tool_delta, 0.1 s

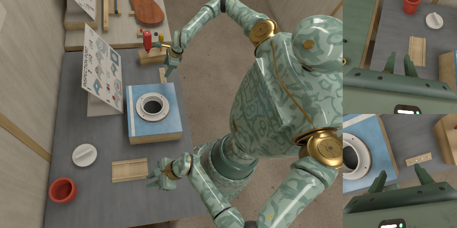R 36 907 786, -29 96 -1, -7 -1 100, 75. L -21 915 208, -65 75 -11, -8 7 99, 24. Base. Camera 1091, 6 87 49, 100 -7 0

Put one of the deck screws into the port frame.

R492534532501487497469 L500500500 B500500500
